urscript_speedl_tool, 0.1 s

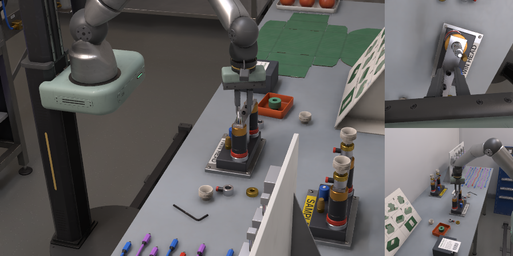R 107 832 1529, 0 100 0, -100 0 -4, 18. Base. Camera 999, -2 50 87, 100 4 0

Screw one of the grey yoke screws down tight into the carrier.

speedl(in_tool([0.000, 0.000, 0.000, 0.00, 0.00, -2.25]), a=5)
rq_move(213)
set_base([0.000, 0.000, 0.00])
